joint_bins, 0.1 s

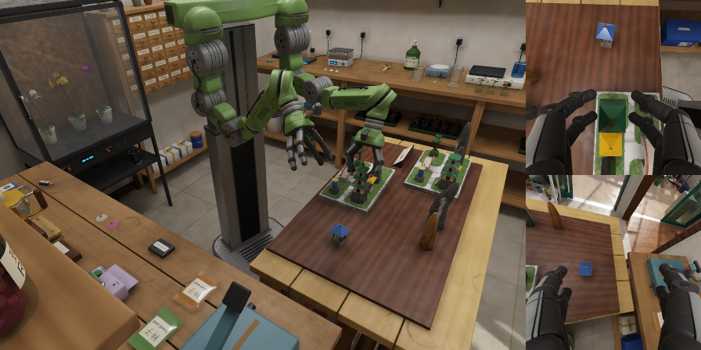R joints -11 -9 56 95 122 123 -149, 588 -163 300, 69 -13 -71, 20 -91 36, 126, tips 18 -74 147, 18 74 147, -18 74 147, -18 -74 147. L joints -3 -1 78 30 64 -119 65, 586 73 165, 13 -41 -90, -95 -30 0, 48, tips 18 32 146, 18 -32 146, -18 -32 146, -18 32 146. Torso joints 789. Base. Camera 1168 -742 793, -69 48 -55, 60 80 -5

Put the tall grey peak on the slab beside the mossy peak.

128 128 129 128 128 129 127 255 128 128 128 128 128 128 128 128 128 128 128 128 128 128 129 129 130 125 130 98 128 128 128 128 128 128 128 128 128 128 128 128 127 128 128 128
